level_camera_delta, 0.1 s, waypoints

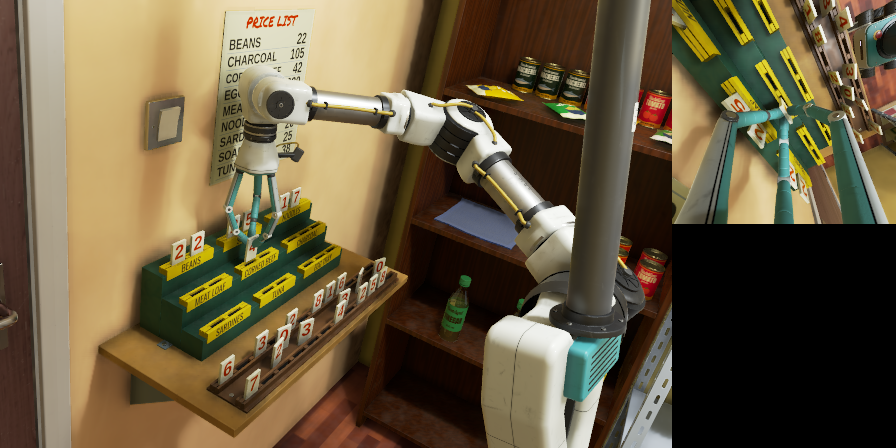R -70 565 1061, 4 100 -4, -2 -4 -100, 1, tips 0 -5 198, 9 5 200, -4 2 199. Base. Camera 711, 7 43 90, 99 -17 0

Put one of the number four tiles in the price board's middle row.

R500515500499500499506t500511496i482490492m515491492 B500501500
